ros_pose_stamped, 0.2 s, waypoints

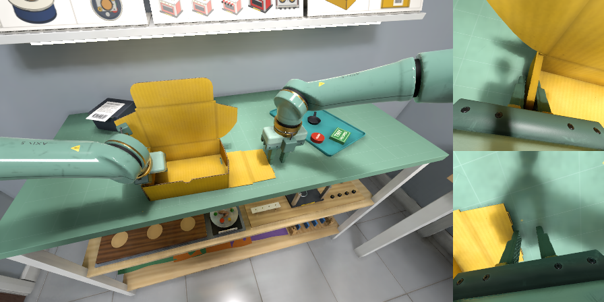R 519 -246 12, 0 0 -100, -1 -100 0, 29. L 549 134 23, 57 4 -82, 3 -100 -2, 14. Base. Head -11 46. Camera 181 -16 437, 68 -14 -72, -20 -98 0
right_pose: {position: {x: 0.5188, y: -0.2457, z: 0.0121}, orientation: {x: 1.000, y: -0.004, z: 0.001, w: 0.001}}
right_gripper: {position: 0.0293}
left_pose: {position: {x: 0.5494, y: 0.1338, z: 0.0229}, orientation: {x: -0.953, y: -0.012, z: -0.301, w: 0.016}}
left_gripper: {position: 0.0137}
base: {forward: 0.0000, left: 0.0000, turn_left: 0.000}
head: {pan: -0.199, tilt: 0.800}

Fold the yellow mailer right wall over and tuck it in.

right_pose: {position: {x: 0.5193, y: -0.2407, z: 0.0130}, orientation: {x: 1.000, y: -0.004, z: 0.000, w: 0.000}}
right_gripper: {position: 0.0304}
left_pose: {position: {x: 0.5509, y: 0.1339, z: 0.0146}, orientation: {x: -0.951, y: -0.014, z: -0.309, w: 0.020}}
